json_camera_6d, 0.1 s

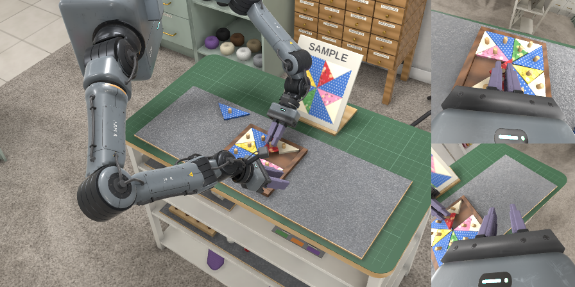R 183 102 1389, 81 21 54, 30 65 -70, 30. L 184 -7 1624, -42 90 -8, -82 -35 45, 12. Base. Camera 1217, -9 -71 -70
{"right": {"position": [0.183, 0.102, 1.389], "rotation": [0.498, -0.729, -0.469, 0.299, 0.653, -0.696], "gripper": 0.030}, "left": {"position": [0.184, -0.007, 1.624], "rotation": [-0.383, -0.256, -0.888, -0.820, -0.348, 0.454], "gripper": 0.012}, "base": [0.000, 0.000, 0.000]}

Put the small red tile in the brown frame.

{"right": {"position": [0.183, 0.102, 1.390], "rotation": [0.498, -0.729, -0.470, 0.299, 0.653, -0.696], "gripper": 0.030}, "left": {"position": [0.185, -0.003, 1.629], "rotation": [-0.382, -0.254, -0.888, -0.823, -0.344, 0.453], "gripper": 0.000}, "base": [0.000, 0.000, 0.000]}
